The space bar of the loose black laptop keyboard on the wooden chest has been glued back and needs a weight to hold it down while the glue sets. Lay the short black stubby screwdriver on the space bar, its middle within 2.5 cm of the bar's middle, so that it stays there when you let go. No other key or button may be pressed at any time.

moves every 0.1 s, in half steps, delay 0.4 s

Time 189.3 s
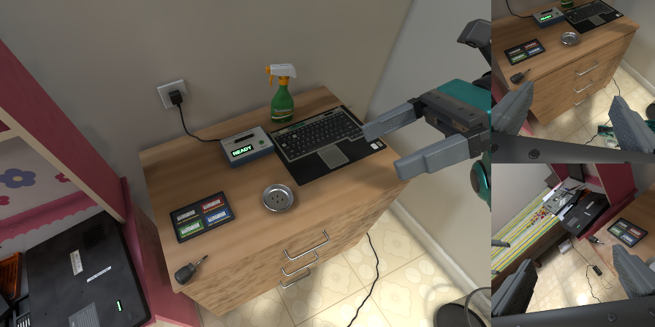C554 R541568304411542481497536593094e621612317 L495590222515558580596513473094e488613128

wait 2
R497502507
R492506515498500500500
R488512526496502503500e489516496
R481516535496502503500e481524497
R474524541496502503500e479528495
R469532545494502501500e477528496
R462540551e471532495
R452552552496500499500e462534492
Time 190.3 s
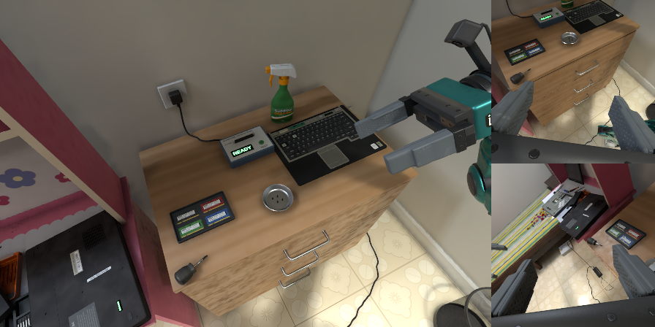C554 R538570309410540481497538592094e619615317 L495590222514558580596513473094e488613128

R443564548495498497500e456536489
R432574541497496496500e449536488
R422584531501494494500e443536487
R411592516502490489500e435532486
R405596501504486489500e431528485
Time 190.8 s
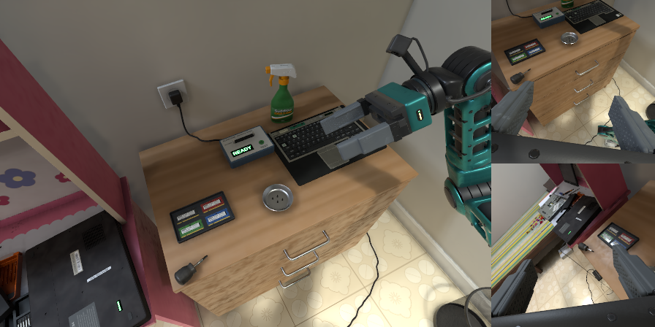C554 R527583322411540479498543590094e609624315 L495590222514558580596513473094e488613128

R398598484510484488500e426524481
R395598466514480486500e422518480
R395596450518476485500e420510478
R397592437524472484500e419504476
R403584428528470483500e419496476
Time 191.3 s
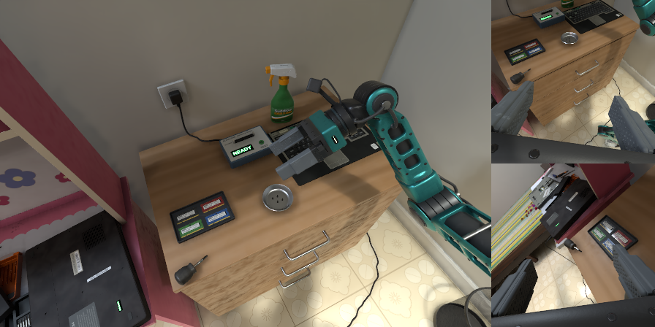C554 R502608325418549471491540591094e591632311 L495590222514558580596513474094e488613128

R413574425530468485500e423492476
R421566423532468487500e427488475
R431556426535468488500e431484475
R443546432535468490500
R452538443533470491500
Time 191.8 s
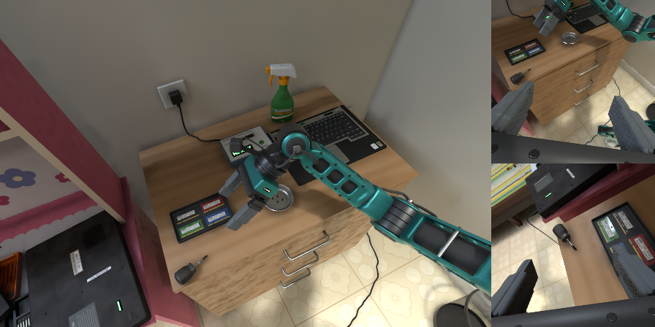C554 R475632308436568464470522593094e569632304 L495590222514558580596513474094e488613128

R460532452533474493500
R467524459531476493500
R473518468525480494500
R480512477520484497500
R485508484516488497500
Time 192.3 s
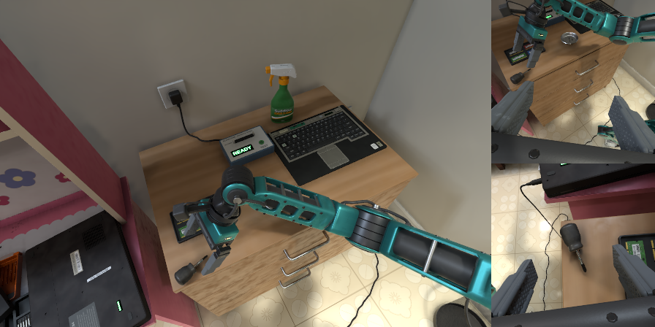C554 R459645290453584472445497583094e553627298 L495590222514558580596513473094e487613129

R491506491510492498500
R495502497
R500500498502500500500
hold
R500500500
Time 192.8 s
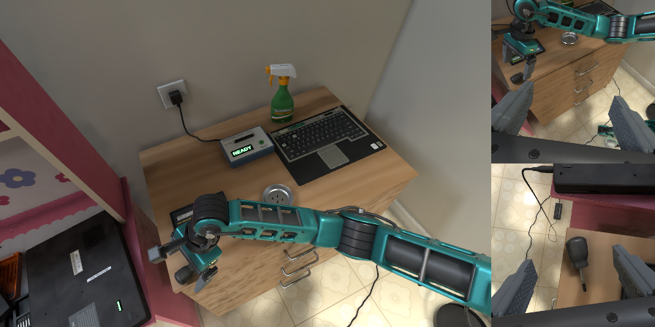C554 R454648284460590482433485573094e546623294 L495590222515558580596513473094e487613129

hold
hold
R492516501500502500462
R484534501
R479546495498502500500
R477550494
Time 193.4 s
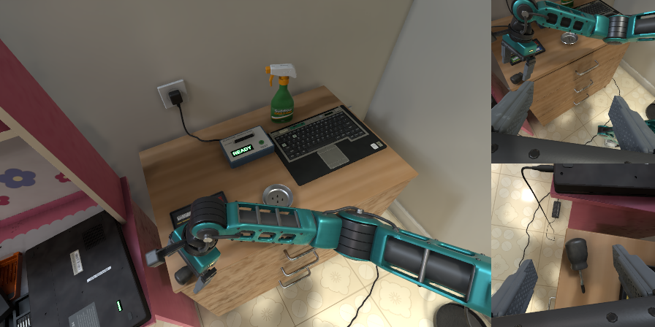C554 R454648284460590482433484573094e546623294 L495590222515558580596513473094e488613129

R481542495
R487526496
R493512497
hold
hold
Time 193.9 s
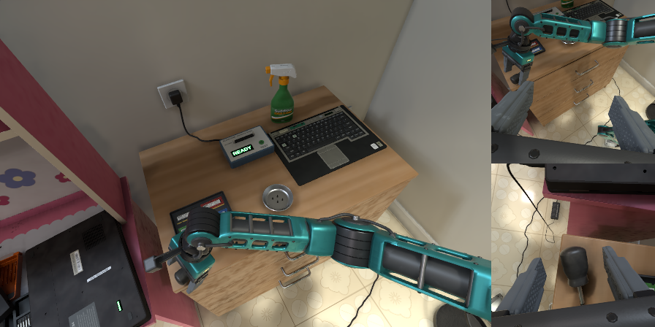C554 R449660283460590482434485574062e543624290 L495590222515558580596513473094e487613129

hold
R502500502500500500460
R502500502500500500460
R500500500500500500460
R500500500500500500460
R500498500500500500464
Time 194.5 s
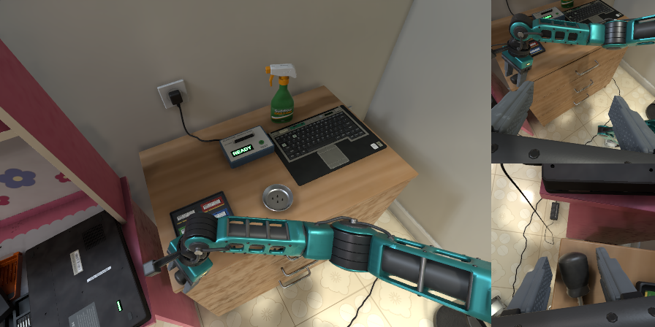C554 R448661283459590482434485574053e543624289 L495590222515558580596513473094e488613129

hold
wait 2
R498474500
R500446502
R514424514500504500500
R529418530500508500500e512486526
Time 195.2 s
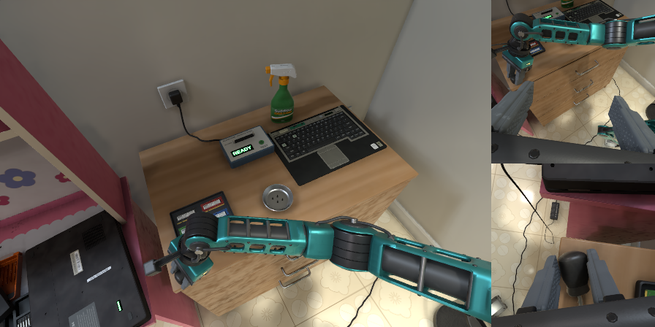C554 R448661283459590482434485574035e543624289 L495590222515558580596513473094e488613129

R549432551500508500500
R563456567500506500500
R573478575500506500500
R575490577500506498500
R575498577500506498500e565510540
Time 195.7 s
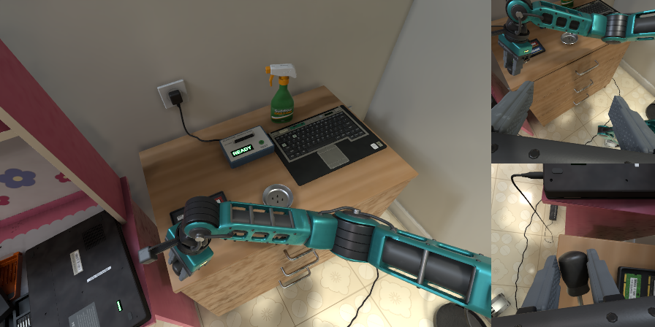C554 R452644287458589484437484576035e546620296 L495590222515558580596513473094e488613129

R573500577500506500500e566510536
R575502577500506500500e568504536
R575500579500506498500e568496534
R575500579500506498500e568494530
R575500579500506500500e567494526
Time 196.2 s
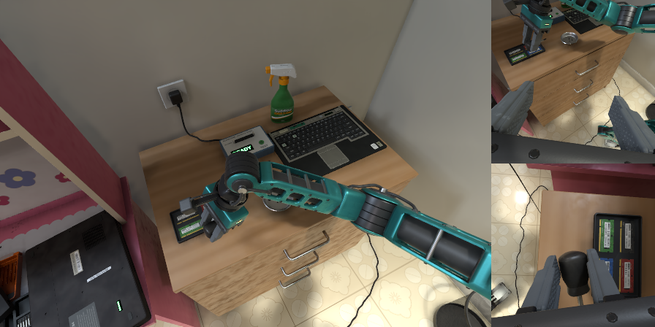C554 R472640308458590487442485580035e563622308 L495590222515558580596513473094e488613128

R575500577500506500500
R575500577500506500500
R575502579500506500500
R575500579500506500500
R575500577500506498500e548480511
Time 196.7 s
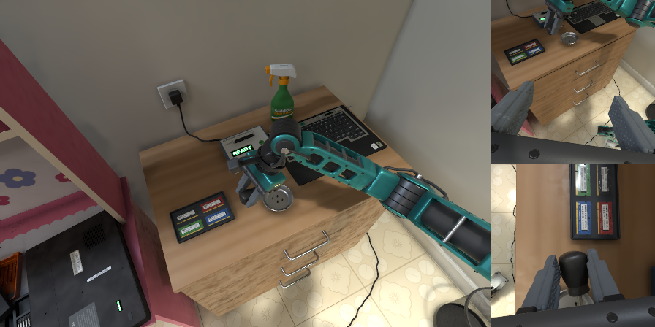C554 R493640330457590489447485583035e582621316 L495590222515558580596513473094e487613129

R575500577500506498500e542482508
R575502579500506500500e540480508
R575500579502506500500e535478506
R575500577502506498500e527476506
R575502577500506498500e519474507
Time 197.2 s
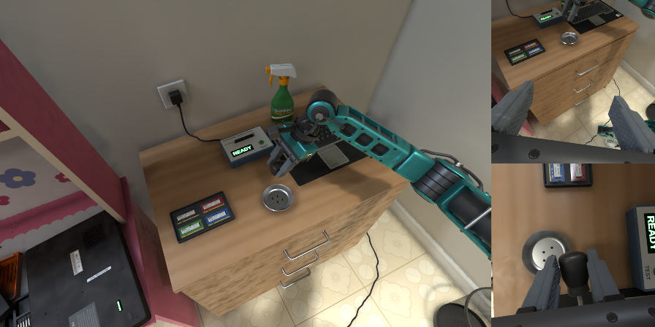C554 R514640351456590491451485586035e598616320 L495590222515558580596513473094e488613128

R575508577500508500500e513478508
R571516574500508500500e505482505
R558536562502508500500e499492504
R542550546502508500500
R522552523
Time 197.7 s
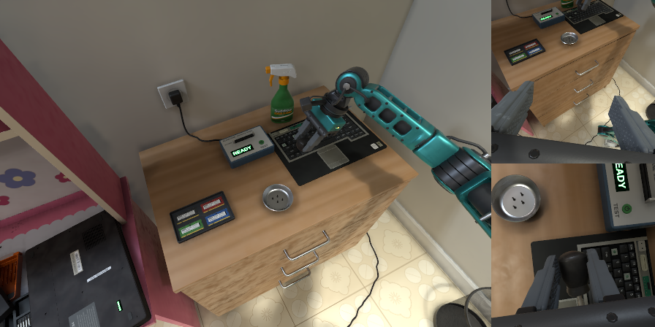C554 R535640373456590493456485589035e604609322 L495590222515558580596513473094e488613128

R507544507
R500526502500502498500
hold
hold
hold
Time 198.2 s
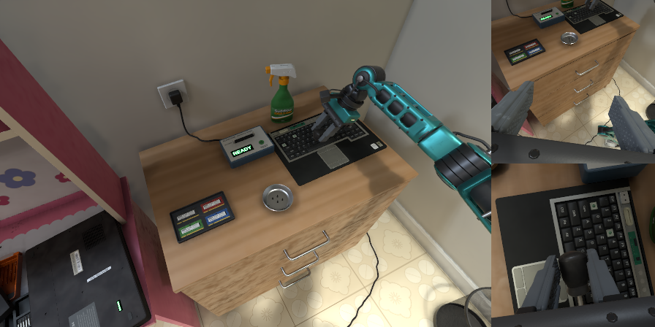C554 R547651386455589496462485591035e604610322 L495590222515558580596513473094e488613128

hold
R500512498
R501524496
R501526496
R500520500
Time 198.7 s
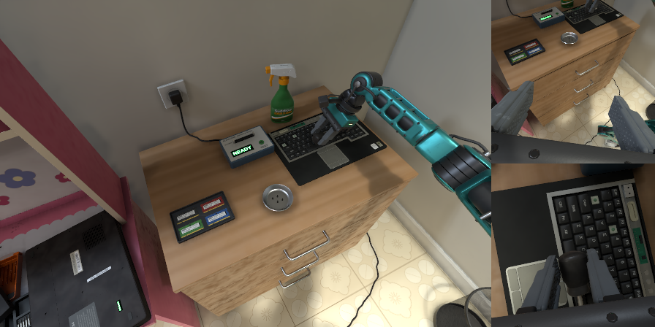C554 R546653386456590496462485591035e603610322 L495590222515558580596513473094e488613128

R500514500
R498510500
hold
hold
hold
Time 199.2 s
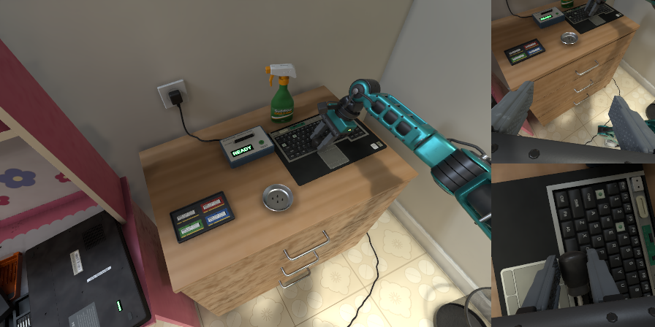C554 R547659385456590496462485591035e603612321 L495590222515558580596513473094e488613128

R500500500500500500515
hold
hold
hold
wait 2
R504492499
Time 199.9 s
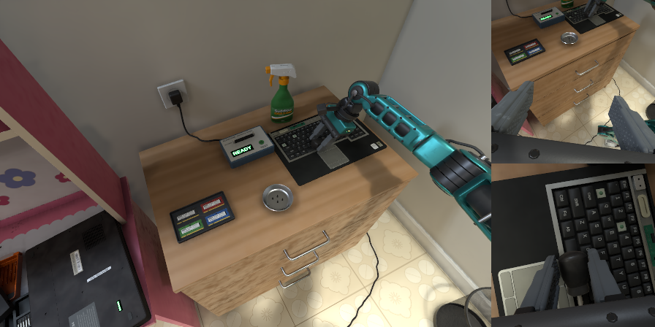C554 R546660385456590497462485591046e603612321 L495590222515558580596513473094e488613128

R506478499
R512458498
R519440495
R527432492e538478498
R532428485e540480498
R537428480e543484493
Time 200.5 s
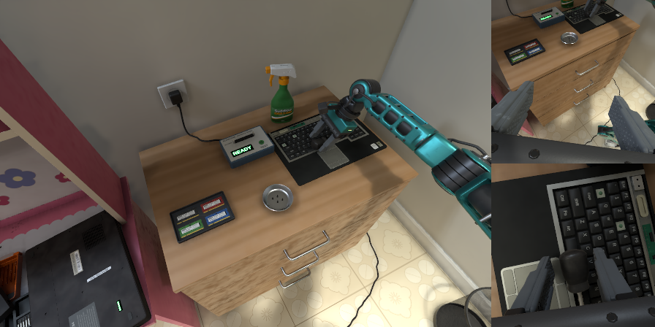C554 R547656385456590497462485591050e605611321 L495590222515558580596513473094e488613128

R540432473
R538442472500500500500
R532456475
R523474482
R511490492
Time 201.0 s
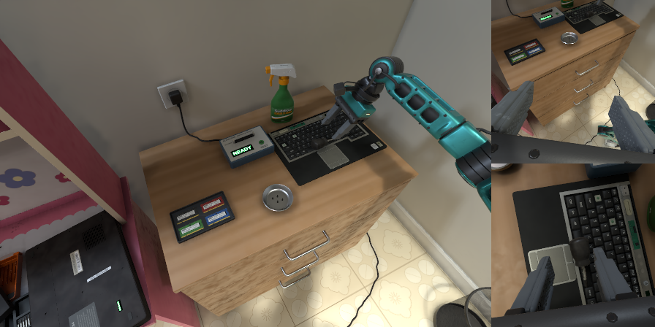C554 R556637381456590497462485591050e617606321 L495590222515558580596513473094e488613128

hold
hold
hold
hold
hold
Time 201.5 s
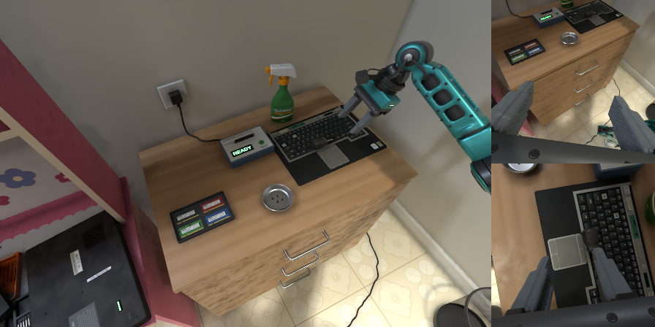C554 R562629376456590497462484591050e620608319 L495590222515558580596513473094e488613128

hold
hold
hold
hold
hold
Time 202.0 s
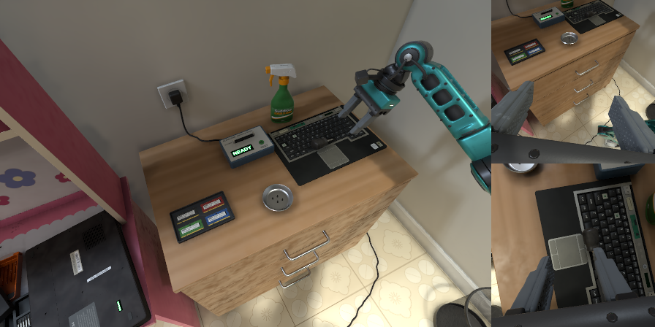C554 R562629376456590497462485591050e620608319 L495590222515558580596513473094e488613128

hold
hold
hold
hold
hold
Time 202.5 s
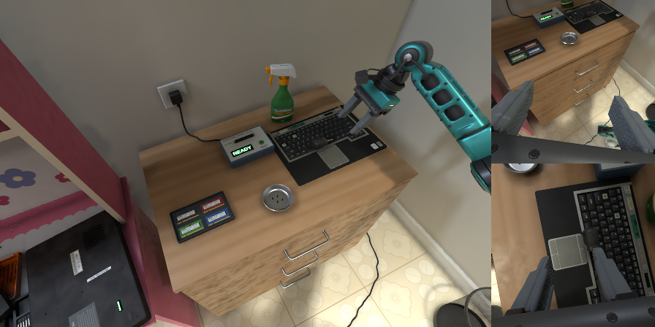C554 R562629376456590497462485591050e620608319 L495590222515558580596513473094e488613128

done
